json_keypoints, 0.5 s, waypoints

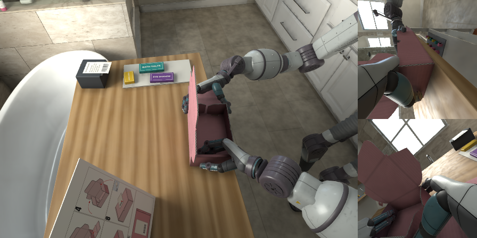R 726 -112 47, 17 95 -28, 99 -17 3, 119, tips 20 -25 145, 31 141 144, 7 142 146. L 781 95 32, 83 -7 -56, 7 100 -2, 4, tips 21 -48 152, 29 -72 153, 6 -73 153. Base. Camera 898 404 723, -7 -59 -81, -99 14 -2
{"right": {"points": [705.5, -225.8, 80.5, 657.2, -100.7, 45.1, 794.2, -124.0, 48.7], "thumb": [20.2, -24.6, 145.0], "index": [30.8, 141.1, 143.9], "middle": [6.7, 141.8, 145.8]}, "left": {"points": [681.9, 102.8, 98.9, 782.0, 106.6, 31.8, 780.4, 82.8, 32.3], "thumb": [21.4, -48.2, 152.2], "index": [29.4, -71.6, 152.7], "middle": [5.6, -73.3, 153.5]}, "base": [0.0, 0.0, 0.000]}

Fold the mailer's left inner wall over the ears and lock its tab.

{"right": {"points": [712.9, -223.2, 78.2, 660.1, -99.7, 43.7, 797.8, -118.8, 44.6], "thumb": [21.3, -13.5, 148.0], "index": [29.1, 131.3, 147.5], "middle": [5.7, 133.8, 146.8]}, "left": {"points": [677.7, 105.5, 50.1, 786.3, 106.1, -2.0, 784.6, 86.1, -1.9], "thumb": [24.7, -74.6, 141.1], "index": [29.6, -60.0, 148.0], "middle": [6.3, -65.2, 150.7]}, "base": [0.3, 0.0, 0.000]}
